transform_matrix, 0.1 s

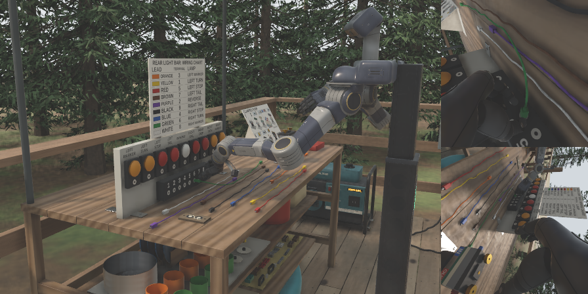R 400 -439 289, 71 0 -71, 0 100 0, 96, tips 15 -12 123, 21 106 124, 4 106 125, -13 107 122, -28 104 102. L 653 239 61, 79 16 -59, -1 97 26, 13, tips 15 -27 124, 15 -67 125, 7 -43 73, -10 -41 65, -21 -39 59. Base. Camera -225 1772 556, 45 -87 -20, -89 -46 0
right matrix: -0.706 -0.001 0.708 0.400 0.000 1.000 0.002 -0.439 -0.708 0.001 -0.706 0.289; gripper: 0.096; thumb: 0.015 -0.012 0.123; index: 0.021 0.106 0.124; middle: 0.004 0.106 0.125; ring: -0.013 0.107 0.122; little: -0.028 0.104 0.102
left matrix: -0.615 -0.007 0.788 0.653 0.199 0.966 0.164 0.239 -0.763 0.258 -0.593 0.061; gripper: 0.013; thumb: 0.015 -0.027 0.124; index: 0.015 -0.067 0.125; middle: 0.007 -0.043 0.073; ring: -0.010 -0.041 0.065; little: -0.021 -0.039 0.059
base: 0.000 0.000 0.000

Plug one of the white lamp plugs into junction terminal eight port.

right matrix: -0.706 -0.001 0.708 0.400 -0.001 1.000 0.001 -0.439 -0.708 0.001 -0.706 0.289
left matrix: -0.633 -0.108 0.767 0.630 0.080 0.976 0.203 0.244 -0.770 0.190 -0.609 0.081; gripper: 0.012; thumb: 0.015 -0.028 0.124; index: 0.015 -0.066 0.125; middle: 0.006 -0.043 0.074; ring: -0.010 -0.040 0.065; little: -0.021 -0.039 0.060
